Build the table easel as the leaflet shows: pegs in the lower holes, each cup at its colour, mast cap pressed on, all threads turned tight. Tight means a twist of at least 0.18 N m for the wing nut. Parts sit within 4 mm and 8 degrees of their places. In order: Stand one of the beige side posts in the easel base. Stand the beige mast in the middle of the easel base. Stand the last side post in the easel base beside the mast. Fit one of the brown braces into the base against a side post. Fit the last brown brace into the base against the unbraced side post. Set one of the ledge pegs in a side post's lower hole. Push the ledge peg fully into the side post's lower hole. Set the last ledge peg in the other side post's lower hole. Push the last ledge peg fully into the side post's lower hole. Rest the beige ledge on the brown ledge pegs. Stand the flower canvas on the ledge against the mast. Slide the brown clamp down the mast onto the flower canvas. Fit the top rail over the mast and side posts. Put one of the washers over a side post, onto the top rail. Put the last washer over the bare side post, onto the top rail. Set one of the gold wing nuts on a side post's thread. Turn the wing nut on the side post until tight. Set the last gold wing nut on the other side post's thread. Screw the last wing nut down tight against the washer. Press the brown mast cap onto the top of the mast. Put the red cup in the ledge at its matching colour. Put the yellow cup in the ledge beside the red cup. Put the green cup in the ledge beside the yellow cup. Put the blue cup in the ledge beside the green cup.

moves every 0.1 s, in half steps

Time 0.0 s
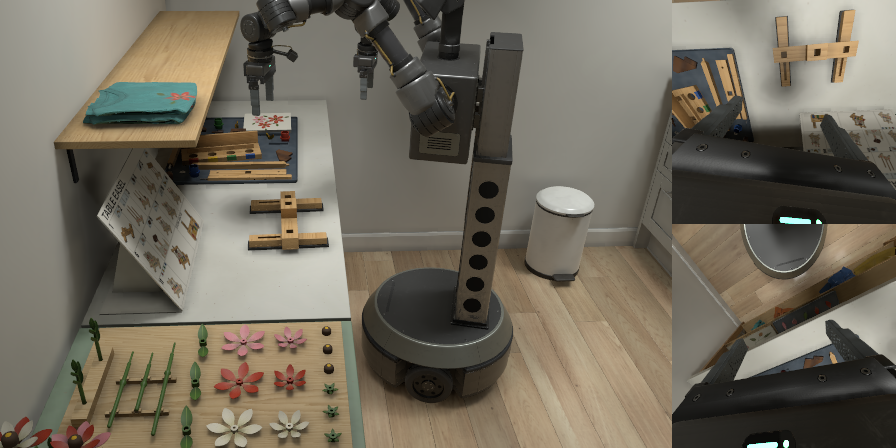C531 R527679766500600500479500402110e546584824 L452658673500600500479500402110e513588696

hold
R500496500 L500496500
R500484500e500484500 L500484500e500484500
R500468500e499466498 L500468500e498466501
R502454499e500454500 L502454499e500454500
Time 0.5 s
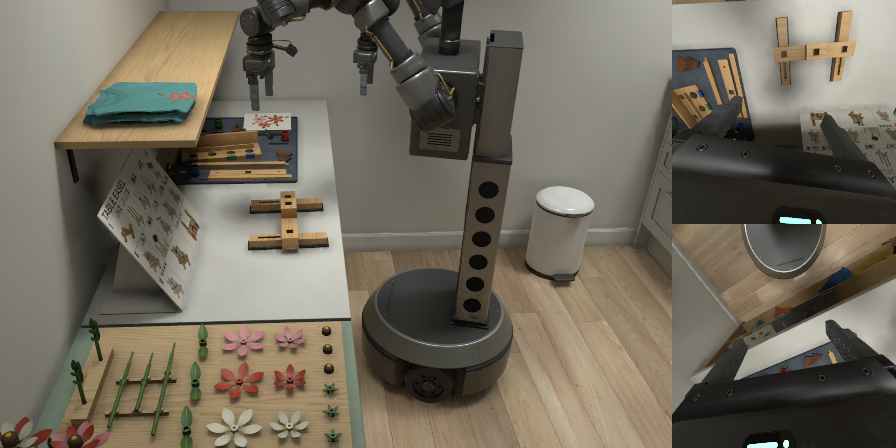C531 R527675766500600500479500402110e546580824 L452653673500600500479500402110e513585696

R503444500e504452502 L503444500e504452495
R500446500e507454502 L500446500e504454495
R500456500e503458500 L500456500e500458497
R500462500e497460500 L500462500e498460501
R500458500e498458501 L500458500e500456500
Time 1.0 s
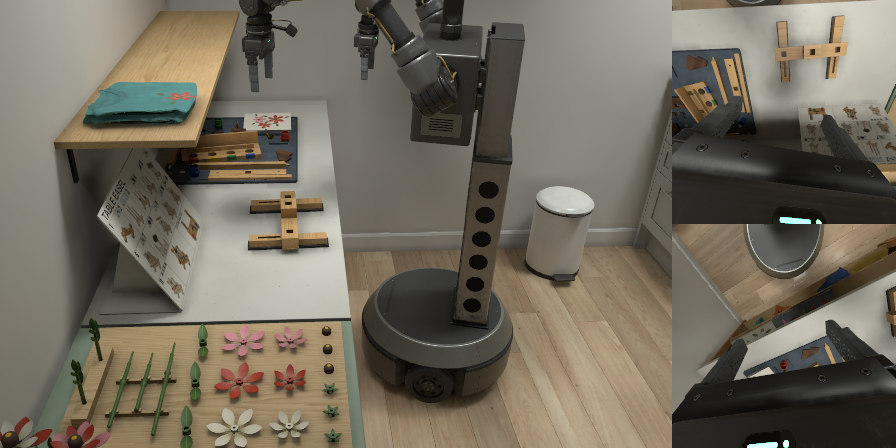C531 R527662766500600500479500402110e547568824 L452640673500600500479500402110e513573695

R500458500e500458500 L500458500e500458500
R500458500e500458500 L500458500e500460500
R500464500e496460498 L500462500e498460504
R500474500e490464497 L500474500e496466508
L500490500
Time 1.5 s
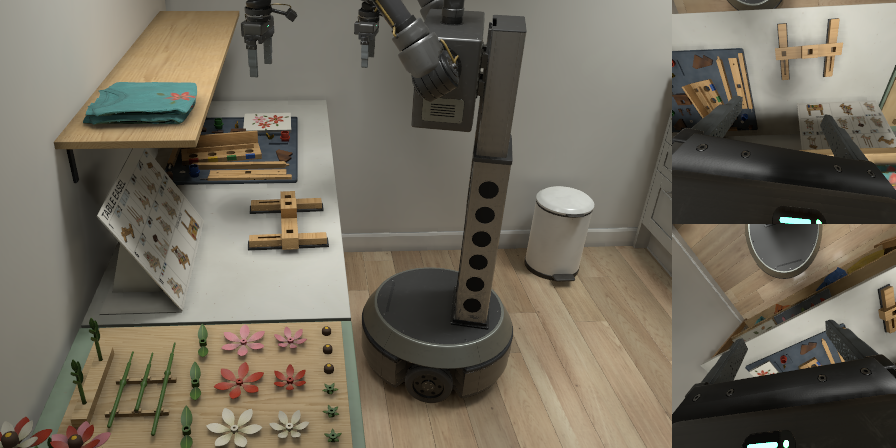C531 R527653766500600500480500402110e546558824 L452631673500600500479500402110e513562696

hold
hold
hold
hold
B500500502
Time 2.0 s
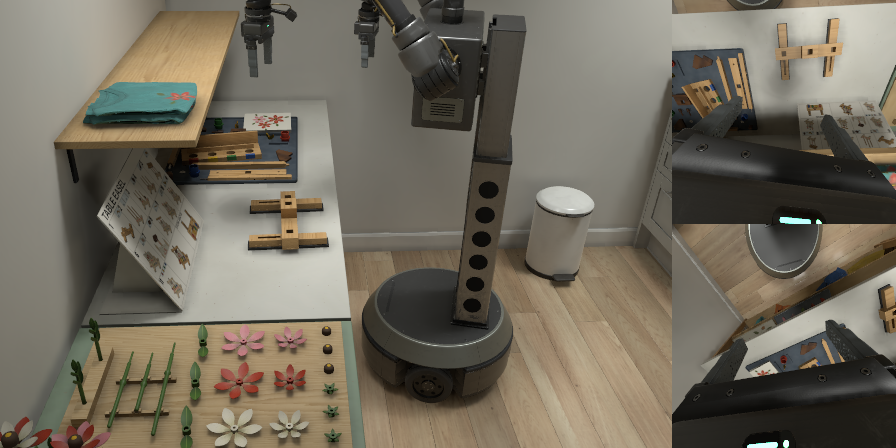C531 R527653766500600500479500402110e546557824 L452632673500600500479500402110e513562696

B500500512
B500500529
B500500546
R500498493 L501500492 B500500557
B500500562
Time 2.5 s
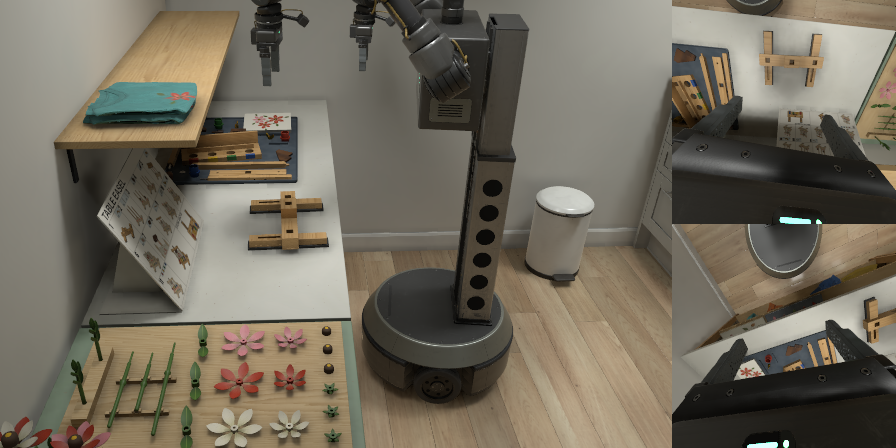C531 R523653755500600500494500400110e535557816 L463632651500600500494500400110e518562686

B500500558
B500500549
B500500534
B501500516
R499500506 L498500507 B508500502
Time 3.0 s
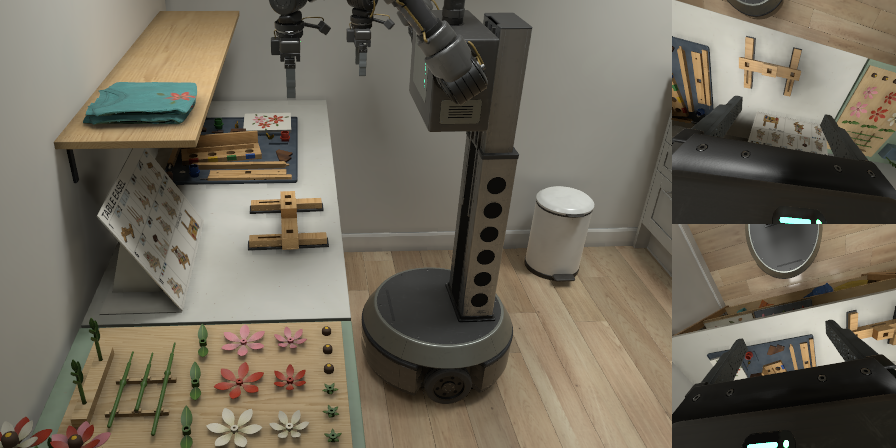C531 R521653744500600500507500400110e523557805 L475631634500600500507500400110e526562674

L496500505 B523500498
B536500499
B541500499
B537500499
B524500500
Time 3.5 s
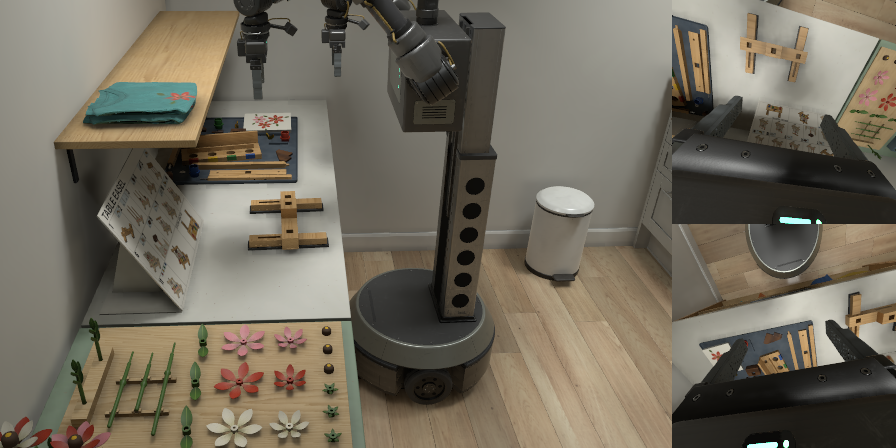C531 R500654744501600500507500400110e506557805 L453633633501600500507500400110e509562673

L514492502 B508500503
B500500512
B498500527
R508496497 L510496497 B499500542
B500500554
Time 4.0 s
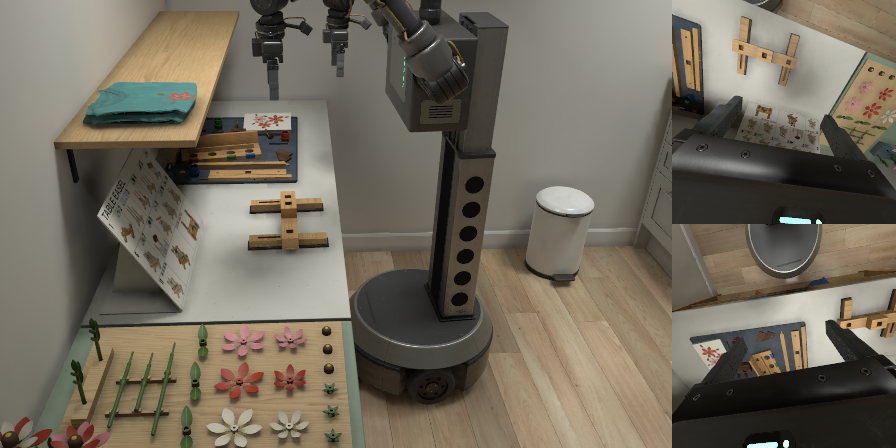C531 R502652737499600500516500401110e499557799 L466631623499600500516500401110e511562668

L486510491 B501500563
B501500569
R508498501 L510494500 B500500573
B499500573
B499500569
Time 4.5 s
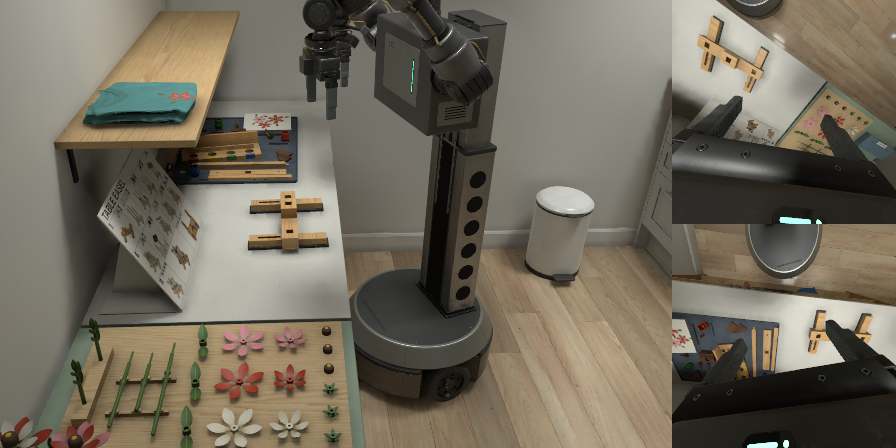C531 R503653716500600500541500409110e484557776 L498631596500600500541500409110e530562652

B500500563
B500500554
L495500504 B500500543
B500500528
L501498504 B500500514
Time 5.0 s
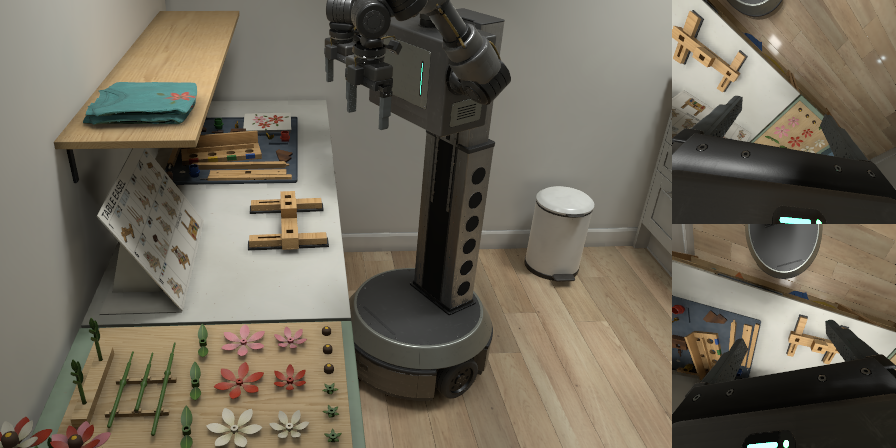C531 R506653703500600500556500417110e478557757 L521632584500600500556500417110e545562645

R498500504 L495498504
hold
R497500502
hold
L504500499
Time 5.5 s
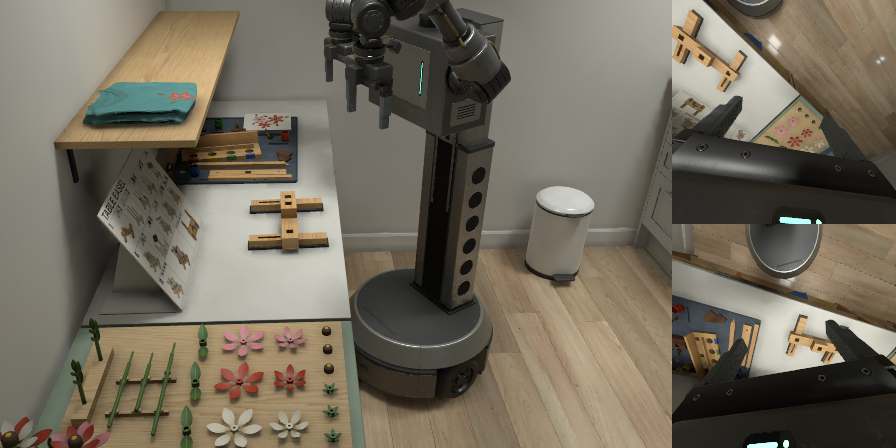C531 R506653703500600500556500417110e477557757 L520631585500600500556500417110e546562644

hold
hold
hold
R507506492501502494460
R519514483502506489460
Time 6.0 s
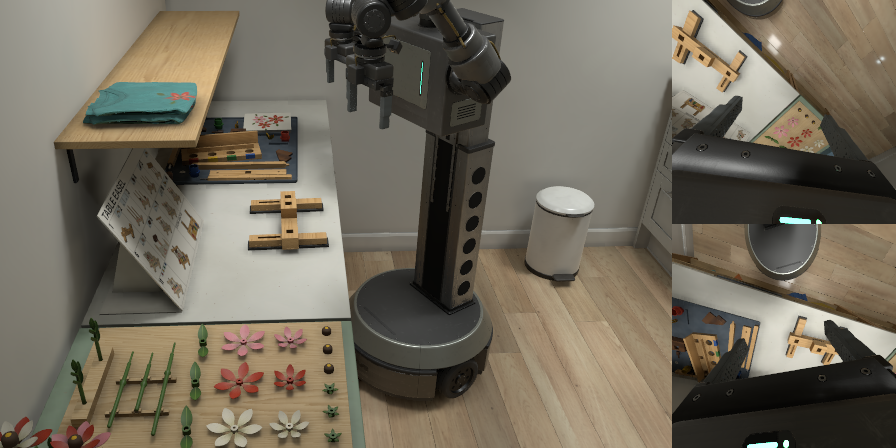C531 R507654702503600500555499416099e477558756 L520631585500600500556500417110e546562644

R538526464503512478460
R553536447503518468460
R566548432506522458460
R575552423507526452461e447590417
R578554418507528450500e448604419
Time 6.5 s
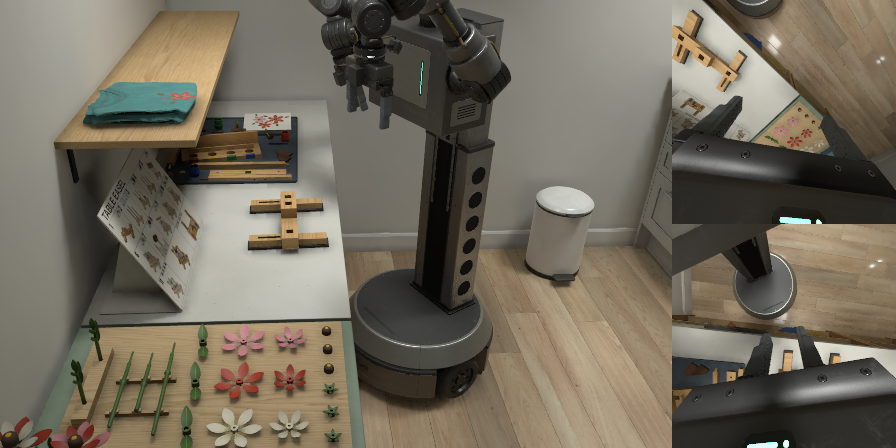C531 R523665686536593502536488407027e466574740 L520631585500600500556500417110e546562645

R580554417505528451500
R580552420504528449500
R572546420506528448500
R556536428506530448500
R540526437504530449500
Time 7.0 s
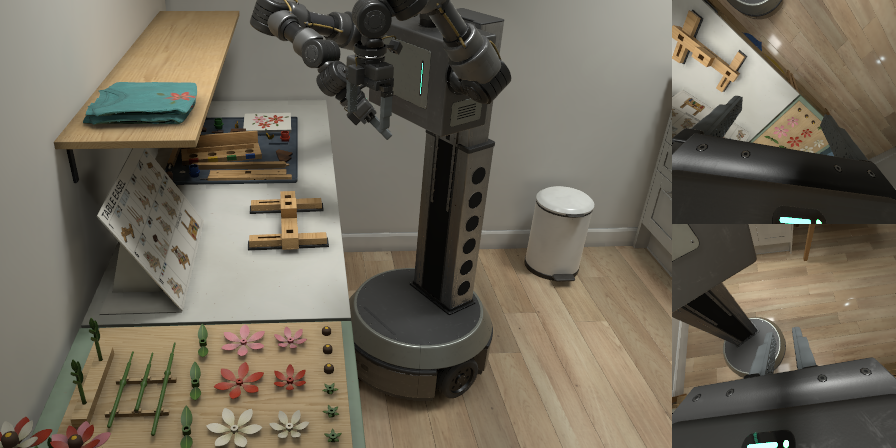C531 R540677666573568492504484401024e455607724 L520632584500600500556500417110e545562645

R517512449504530449500
R498500461505530451500
R478490471504532452500
R466482475504532452500
R460480480505532451500e470598566
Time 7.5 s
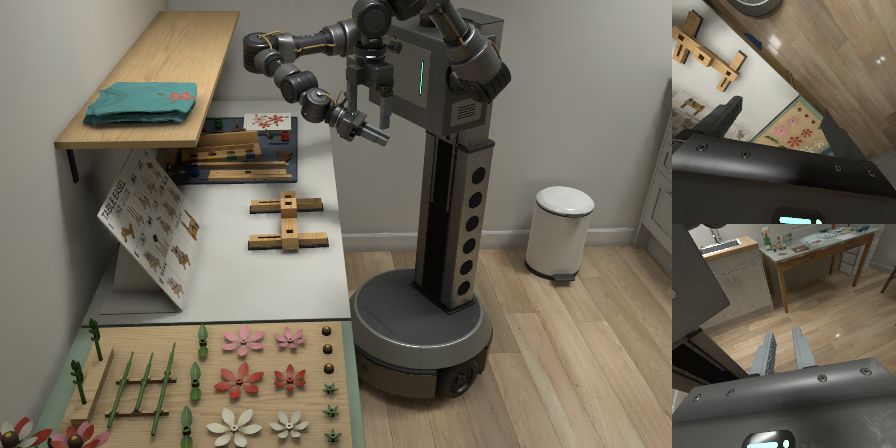C531 R537675657590532471472494404024e444637732 L520631585500600500556500417110e546562644

R460478480505530451500
R459478479504530452500
R456478478504530452500
R455480481505532451500
R452480483504532452500
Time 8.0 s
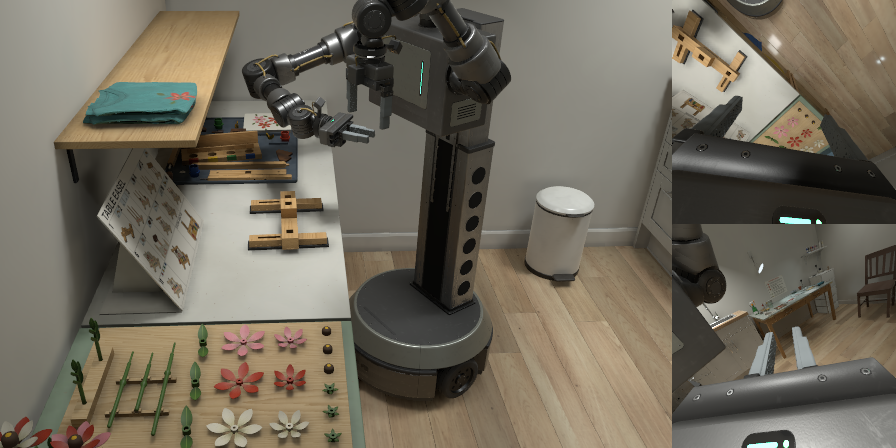C531 R525669652585495447448516416024e442662748 L520631585500600500556500417110e546562644

R444484495502534453500
R434488505502536456500
R423496521500538460500
R412502537498542461500e521564597
R402508552496546465500
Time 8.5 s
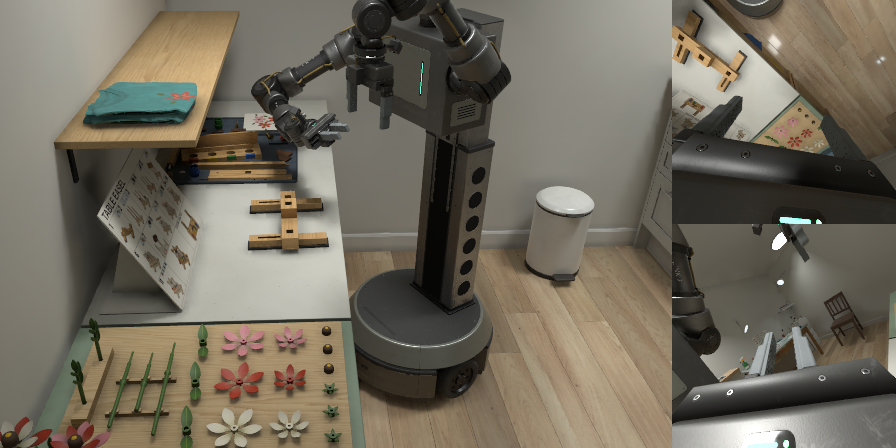C531 R505668657554468422433539437024e447682769 L520631585500600500556500417110e546562644

R396510561496548468500
R391512568497548470500
R389514569497548470500
R389514569496548468500e540528585
R389516572496548468500e540524573
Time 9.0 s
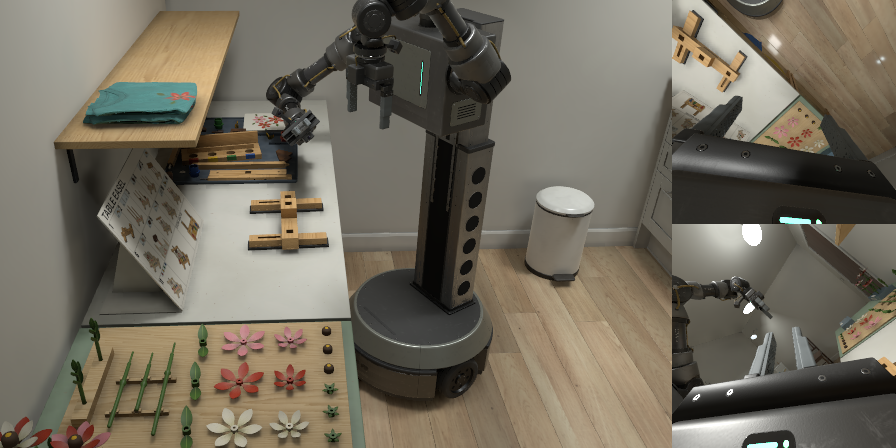C531 R476672675505457410426559468024e456692796 L520631585500600500556500417110e546562644

R389516572497550470500e540522563
R390518573497550470500e540522553
R387518576496550468500e537520542
R390518576495548471500e531518531
R390518576495548471500e529518521
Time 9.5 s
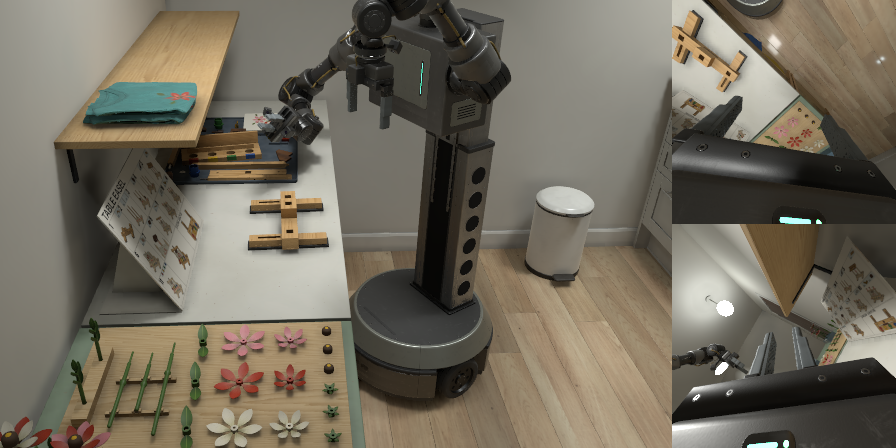C531 R446677695455460420437577497024e465696810 L520631585500600500556500417110e546562644

R390520576496550468500e524518512
R391522578497550470500e520516503
R392522579497550470500e515514496
R393522581497550470500
R393522581496550468500e517526482
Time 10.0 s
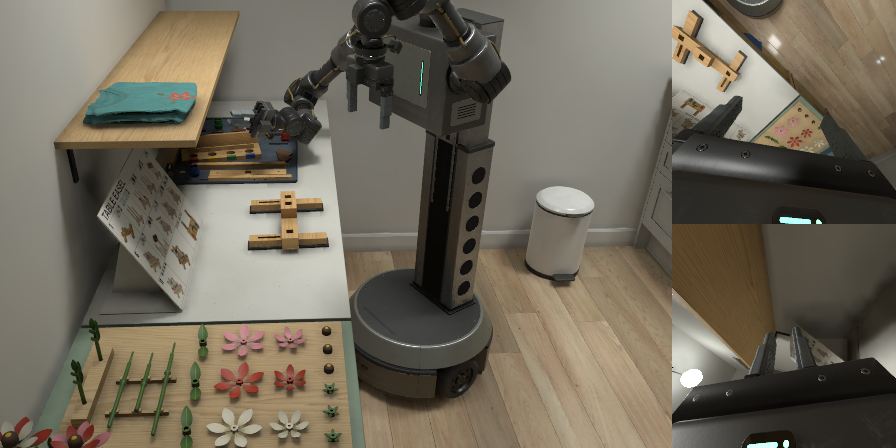C531 R418683717417477449464592517024e470699812 L520631585500600500556500417110e546562645

R398522577497548470500e523536475
R409522572498544471500e530542467
R430516556499534478500e529538465
R457510535499522486500
R479504516500512493500
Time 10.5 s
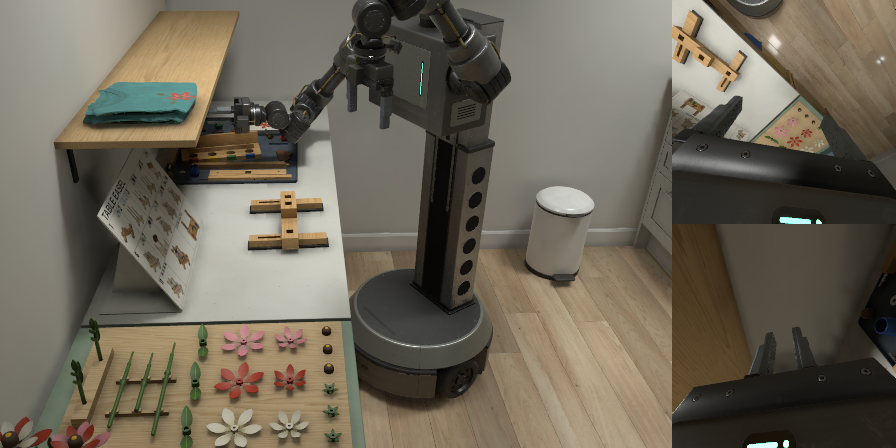C531 R400687732403494477489597522024e476707807 L520631585500600500556500417110e546562644

R492500503
hold
hold
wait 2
R490502507500504497500
R481506517500510493500
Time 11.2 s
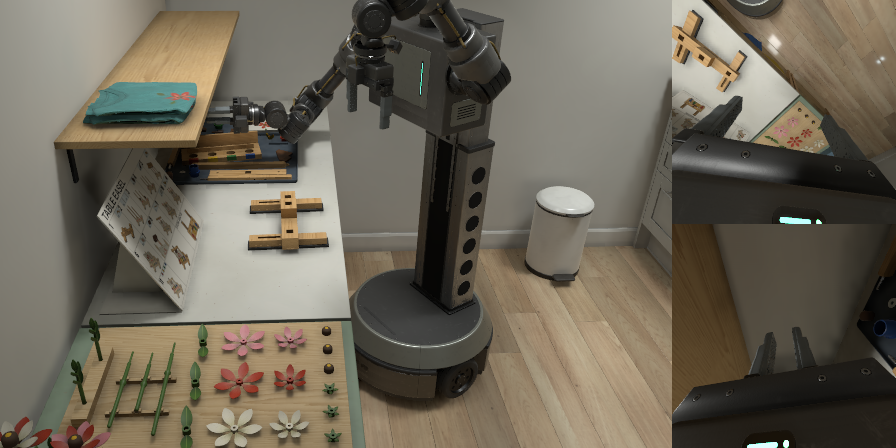C531 R399687732402495479490597523024e475708805 L520631585500600500556500417110e546562644

R461510535498518487500e506514475
R445516550498526481500e503514465
R433524564501530472500e487500467
R427528573499528463500
R428534577501526454500
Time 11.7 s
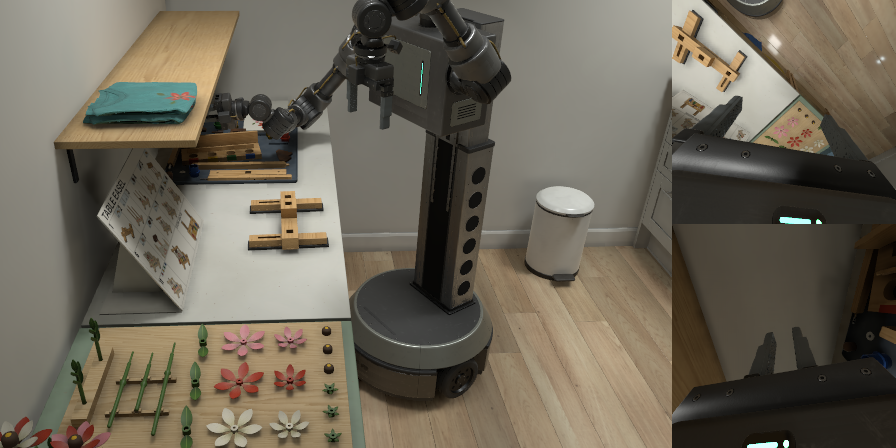C531 R384692746401516500515596521024e473708799 L520631585500600500556500417110e545562645

R434536575500520450500
R438536574498516448500
R444538578498516448500
R446538578500516447500
R450540573500514447500
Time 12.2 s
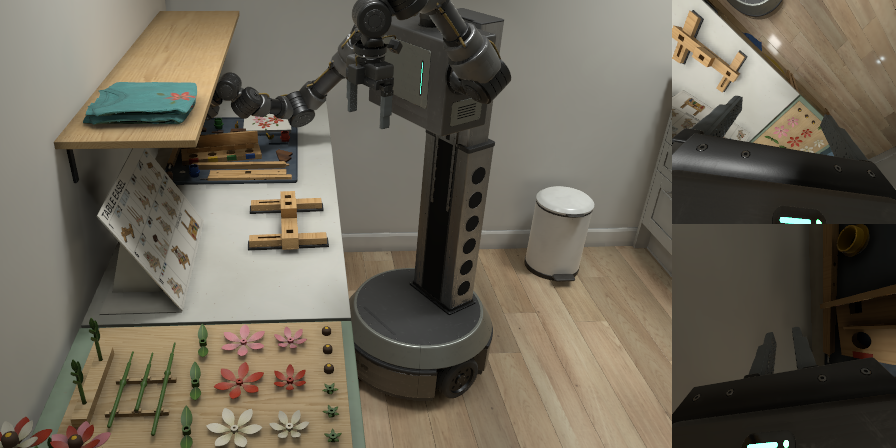C531 R368702766420558516560579515024e467704793 L520631585500600500556500417110e546562645

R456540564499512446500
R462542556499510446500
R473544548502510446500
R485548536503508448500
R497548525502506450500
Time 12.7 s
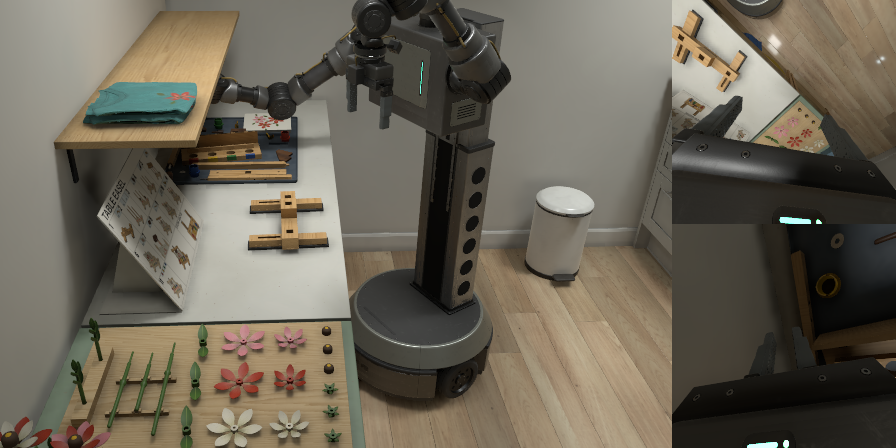C531 R359714781459589522591540507024e452691782 L520631585500600500556500417110e545562645

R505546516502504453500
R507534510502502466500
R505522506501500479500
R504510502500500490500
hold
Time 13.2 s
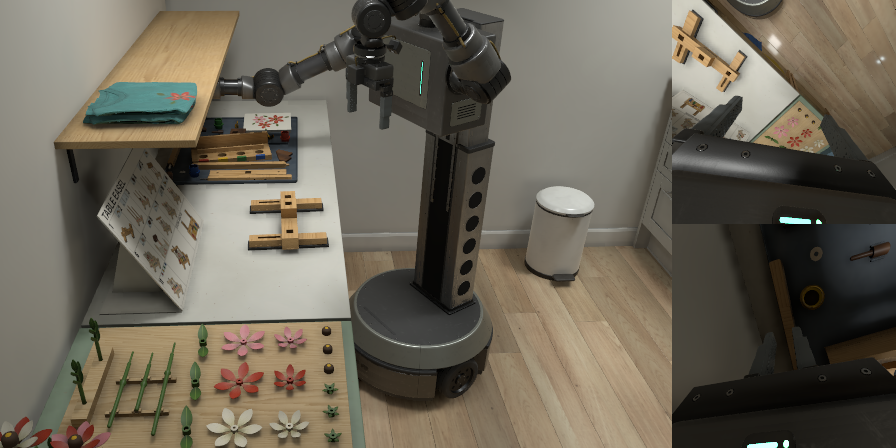C531 R360722783485596523599514506024e445678777 L520631585500600500556500417110e545562645

hold
hold
R499508498
R499516498
R500528497
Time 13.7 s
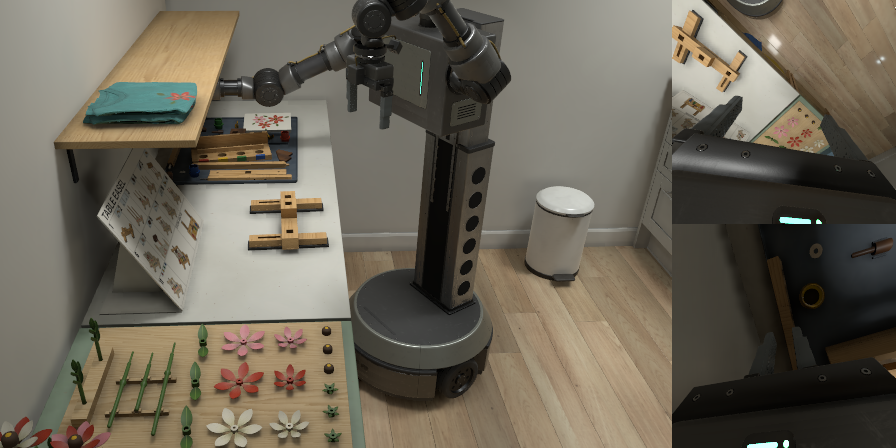C531 R360724783485596523599514506024e445678776 L520631585500600500556500417110e546562645

R502538496503500500500
R502542496
R502540499
R500530500
R500518500
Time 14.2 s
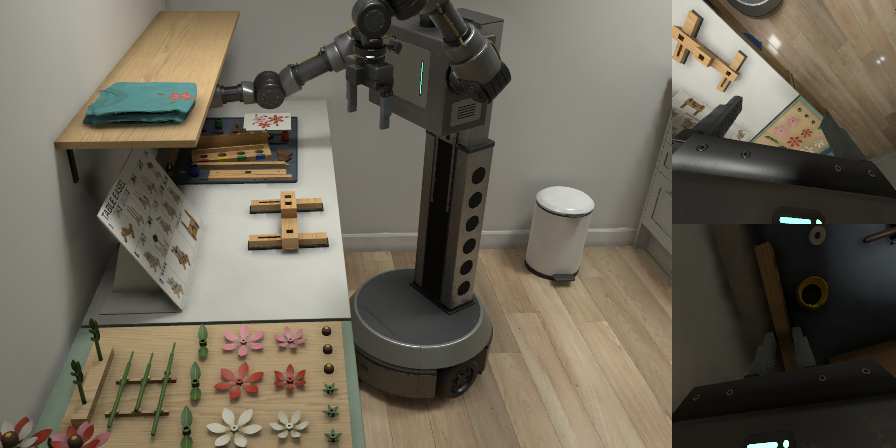C531 R361734782485596524599514506024e445680774 L520631585500600500556500417110e546562644

R500506500
R500502500498498501484
hold
R500498500500500500500
R500498500
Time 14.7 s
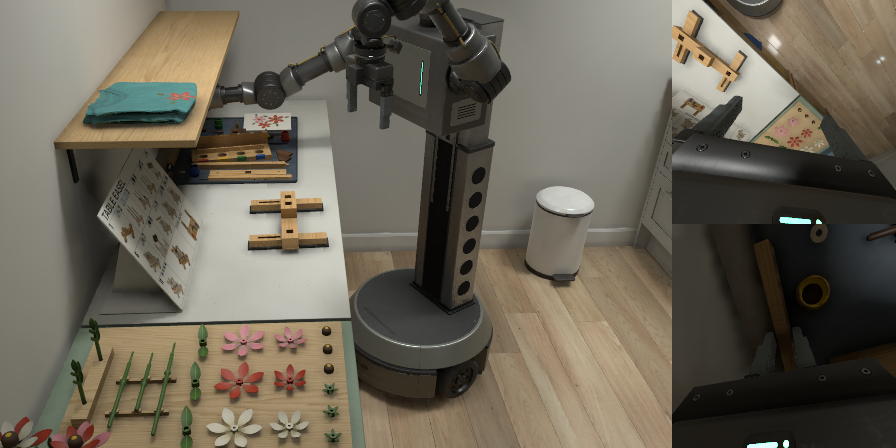C531 R360735782485596524599514506024e446680774 L520631585500600500556500417110e546562645

hold
hold
hold
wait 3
R500494500
R500484500
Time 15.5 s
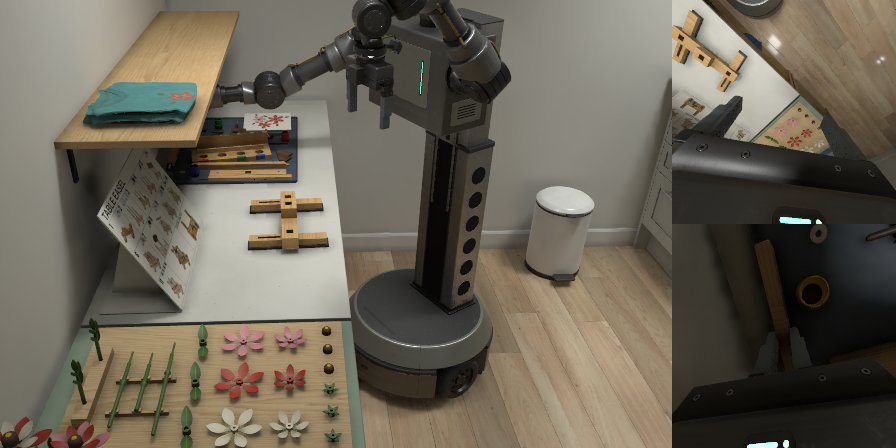C531 R360734782485596524599514506018e446680774 L520631585500600500556500417110e545562645

R500466500
R500450500
R500436500
R499432496500500503500
R493436478501500514500
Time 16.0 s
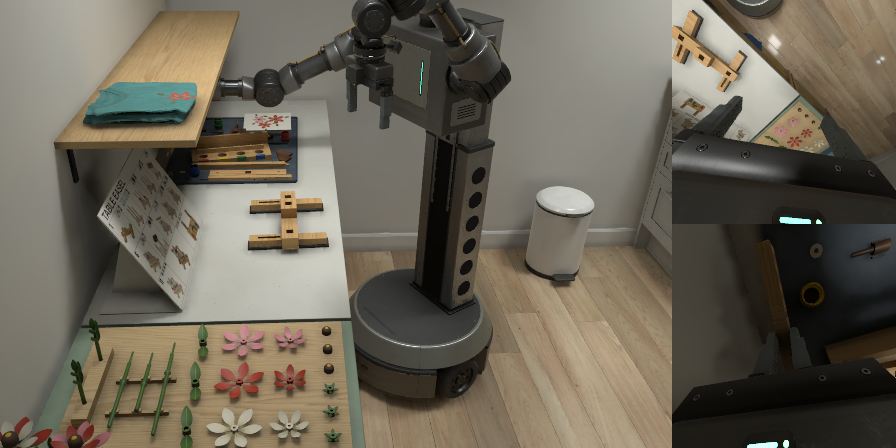C531 R360721782484596524599515506018e445679777 L520631585500600500556500417110e546562644

R490446457503500528500
R499456436506500541500
R515464424508498550500
R534468416507496555500e540558540
R546468412504496555500e528534557
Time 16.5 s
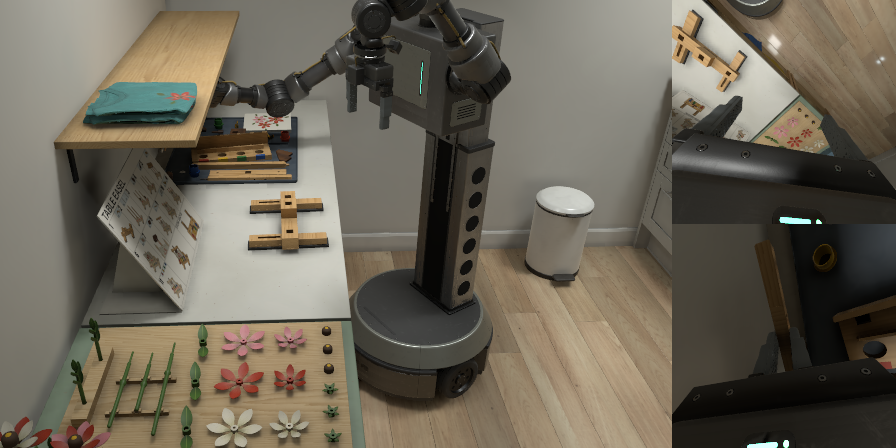C531 R362709765449582528586550509018e453691782 L520632585500600500556500417110e546562644

R548470408499494551500e512506559
R543468402492492549500
R539470395484488545500
R535468388480486540500
R535468381473482533500
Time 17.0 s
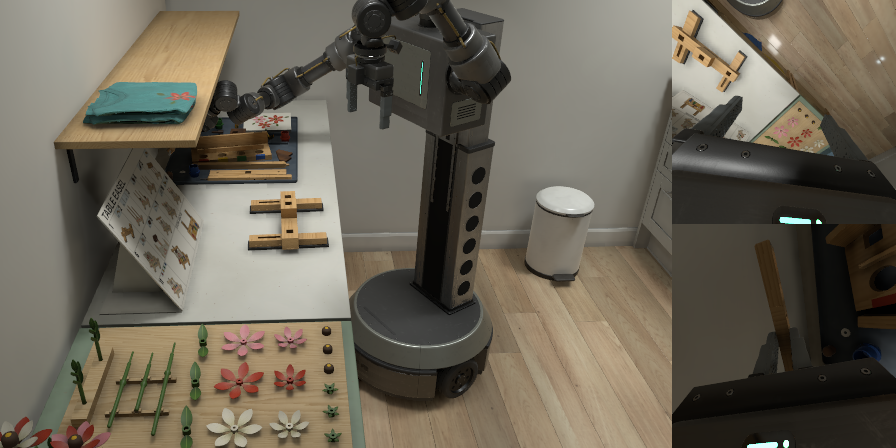C531 R374701738418555517557582509018e451687792 L520631585500600500556500417110e546562644

R534468379466478528500
R538472378462474519500
R542472380461472512500
R547478387460472503500e573598434
R545480401463472498500
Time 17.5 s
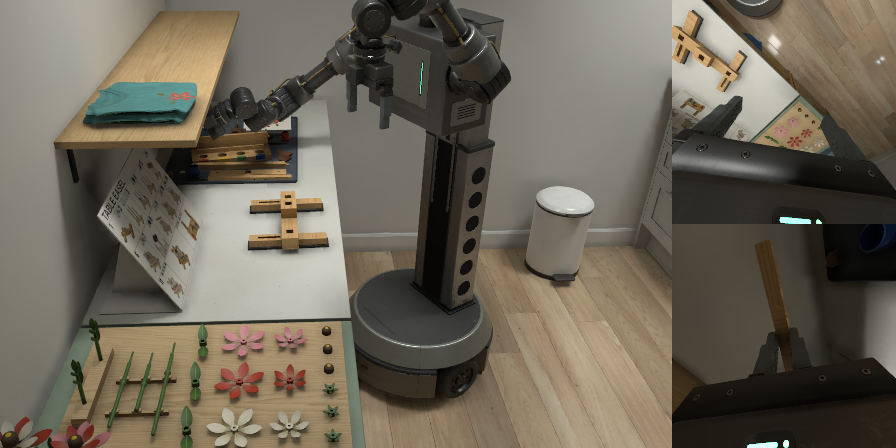C531 R383695710411542485544590492018e458698781 L520631585500600500556500417110e546562644

R536488428472478496500
R523490457480486497500
R511496479489492498500
hold
hold
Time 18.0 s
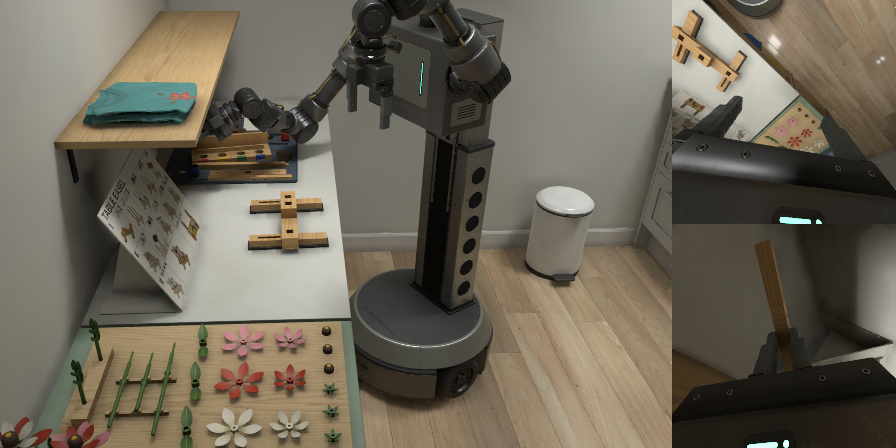C531 R389692696416540464548586482018e471710771 L520631585500600500556500417110e546562644

hold
R508496487496496498500
R517494472490492497500
R528490448479484496500
R540486427470476493500
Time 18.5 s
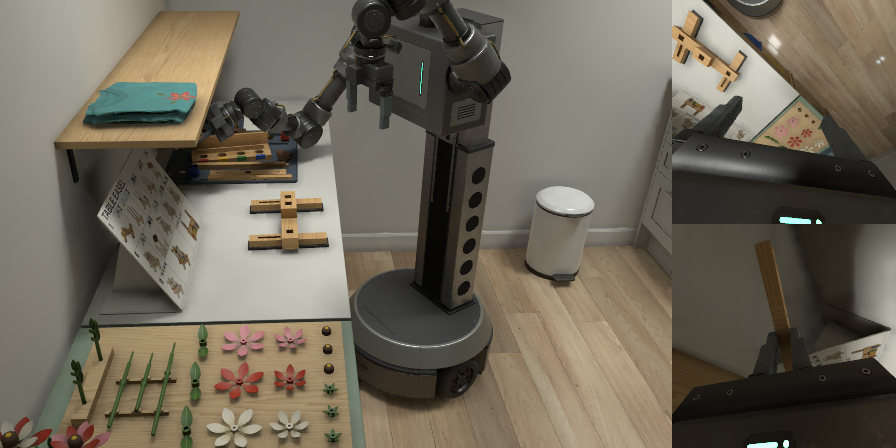C531 R392691690419538456551583479018e477713764 L520631585500600500556500417110e546562644

R551482406463470491500
R560480394457466490500
R565478388453464488500
R568478388455462487500
R568476391458462487500e517486447
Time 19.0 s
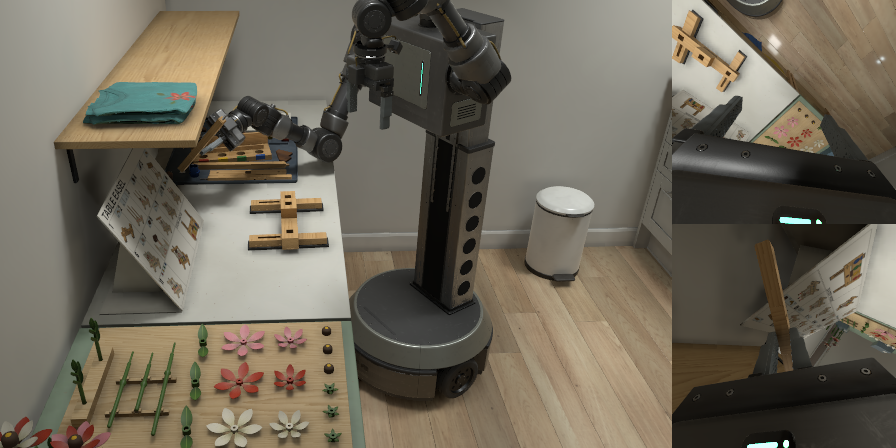C531 R407686663440522423567567467018e492716742 L520632585500600500556500417110e546562644

R571478396459462486500e515486454
R579486405467466483500e517488459
R587496416476468478500e510492480
R600508429487470472500e505498494
R609518442497470467500e501502502
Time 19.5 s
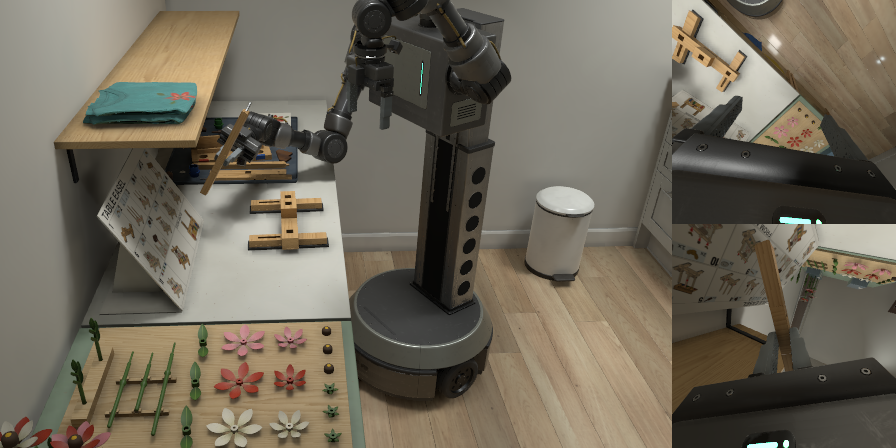C531 R429684639469507405586544475018e496713734 L520631584500600500556500417110e546562644

R618528453505470464500e501504502
R624534458511470462500e505500496
R625536460514472462500e499498498
R624534461515472464500e501496494
R603534470511476469500e493498500
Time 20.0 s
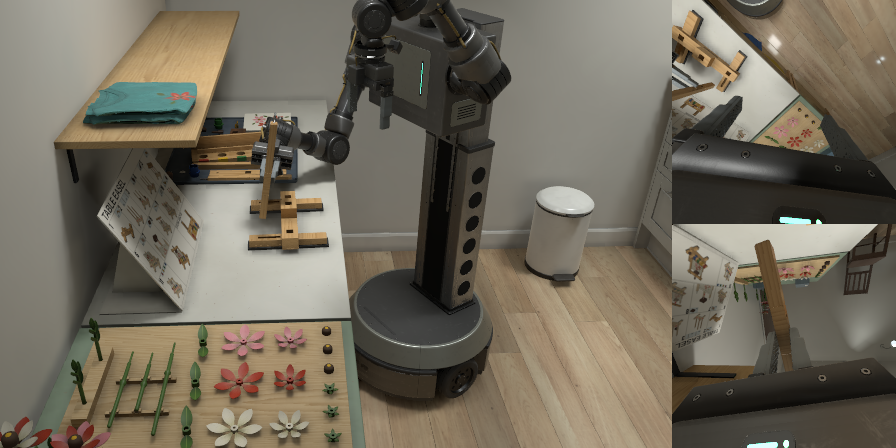C531 R461692627498521402599512501018e497714733 L520631585500600500556500417110e546562644

R577534479509482476500e495500504
R543528490505490486500
R518520497504496495500
hold
R500504500
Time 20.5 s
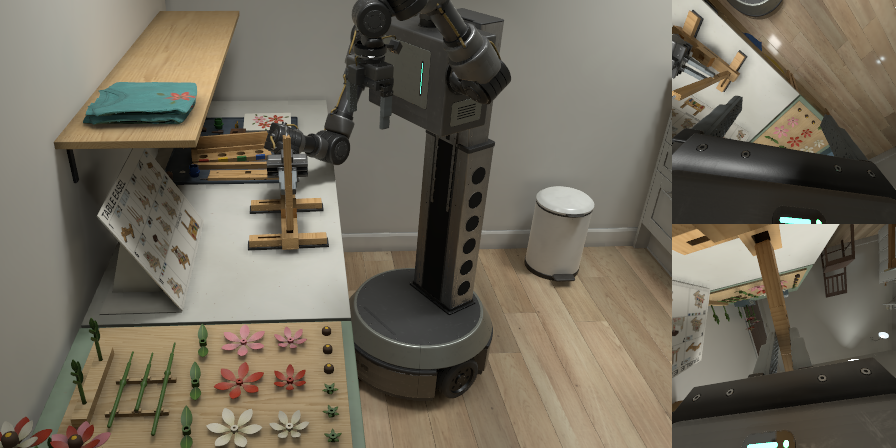C531 R472698624509525404600500509018e498714733 L520631585500600500556500417110e546562644

hold
R498500501
hold
hold
R500502500498504501500
R502506499498508501500e514510509
